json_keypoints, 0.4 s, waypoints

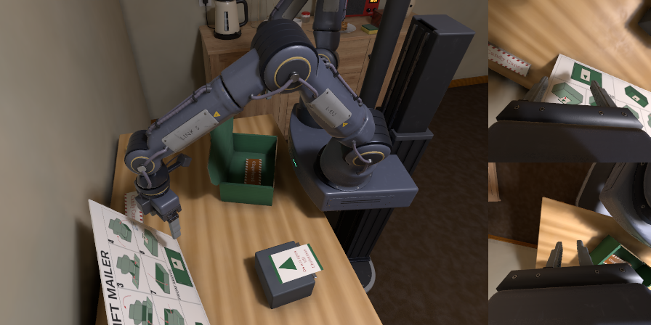R 239 -259 170, 0 0 -100, -49 87 0, 28. L 548 302 155, 2 1 -100, -66 75 -1, 84. Base. Camera 373 749 758, -4 -73 -68, -100 6 -1
{"right": {"points": [238.0, -259.4, 289.9, 250.3, -280.1, 170.0, 226.8, -238.5, 169.9]}, "left": {"points": [545.4, 300.7, 274.8, 513.3, 341.0, 154.5, 581.9, 262.4, 155.1]}, "base": [0.0, 0.0, 0.000]}

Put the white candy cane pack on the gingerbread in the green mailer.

{"right": {"points": [228.3, -249.1, 271.8, 240.5, -269.7, 151.8, 216.7, -228.2, 151.8]}, "left": {"points": [599.9, 227.6, 243.6, 560.1, 245.7, 120.2, 658.1, 210.8, 127.6]}, "base": [0.1, 0.0, 0.000]}
